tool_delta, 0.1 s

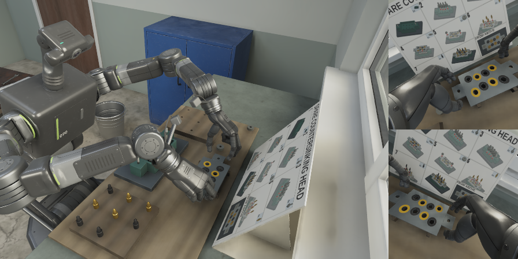R 35 573 487, 12 96 25, 91 0 -42, 54, tips 15 12 124, 24 81 126, 6 82 125, -10 40 66, -21 39 59. L 114 575 650, -12 96 -25, -90 0 43, 55, tips 15 -12 124, 23 -82 126, 6 -82 125, -10 -41 66, -21 -39 59. Base. Camera 633, 3 60 80, 100 -5 0

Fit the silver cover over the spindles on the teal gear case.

R499499500500500500501t500500500i500500500m500499500r500500499l501500501 L501500500500500500499t500500500m500500500r500500500l500500499 B500500500
